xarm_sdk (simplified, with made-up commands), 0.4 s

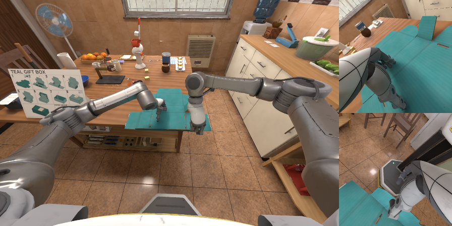R 483 -117 97, 21 4 -98, -96 -19 -21, 28, tips 15 20 122, 17 81 123, 7 47 80, -11 44 71. L 639 75 18, 2 -5 -100, -98 22 -3, 102, tips 9 7 133, 25 -113 135, 6 -109 136, -11 -113 131. Base. Head 2 47. Camera 132 3 573, 68 3 -74, 4 -100 0
right.set_servo_cartesian([483.0, -117.0, 96.8, -167.6, 0.2, -78.7])
right.set_gripper_position(229)
right.move_thumb(14.7, 19.8, 122.0)
right.move_index(16.5, 81.1, 123.1)
right.move_middle(6.5, 46.9, 80.2)
right.move_ring(-10.6, 43.5, 71.1)
left.set_servo_cartesian([638.5, 74.8, 17.6, -178.1, -2.7, -102.6])
left.set_gripper_position(832)
left.move_thumb(9.2, 6.8, 133.3)
left.move_index(24.9, -112.6, 134.8)
left.move_middle(6.2, -109.2, 135.8)
left.move_ring(-11.4, -113.3, 131.3)
base.move(0.0, 0.0, 0.0)
head.move(2.2, 47.3)

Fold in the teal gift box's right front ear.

right.set_servo_cartesian([491.7, -121.3, 80.7, -167.8, 0.1, -78.5])
right.set_gripper_position(225)
right.move_thumb(14.7, 19.9, 122.0)
right.move_index(16.1, 80.7, 122.9)
right.move_middle(6.5, 46.9, 80.3)
right.move_ring(-10.6, 43.5, 71.2)
left.set_servo_cartesian([636.5, 76.1, 6.2, -179.9, -3.0, -102.7])
left.set_gripper_position(836)
left.move_thumb(9.2, 5.5, 133.6)
left.move_index(24.9, -112.5, 134.8)
left.move_middle(7.3, -111.7, 137.0)
base.move(0.0, -0.2, 0.0)
